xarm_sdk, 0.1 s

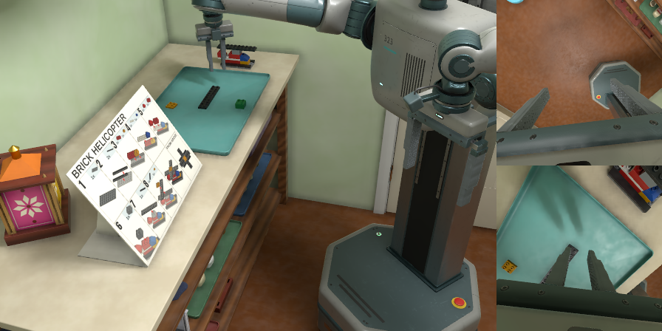R 299 -740 885, 0 0 -100, -96 29 0, 35. L 381 357 1106, 0 0 -100, 0 -100 0, 128. Base. Camera 1078 884 1757, -38 -71 -60, -86 51 -5
right.set_servo_cartesian([299.4, -740.3, 884.9, -180.0, -0.3, -107.1])
right.set_gripper_position(232)
left.set_servo_cartesian([380.5, 356.8, 1106.0, 180.0, 0.1, 0.1])
left.set_gripper_position(850)
base.move(0.0, 0.0, 0.0)

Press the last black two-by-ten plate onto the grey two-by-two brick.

right.set_servo_cartesian([329.9, -716.1, 876.0, -180.0, -0.3, -119.2])
left.set_servo_cartesian([380.7, 357.0, 1105.9, 179.9, 0.0, 0.1])
base.move(0.1, 0.0, 0.0)
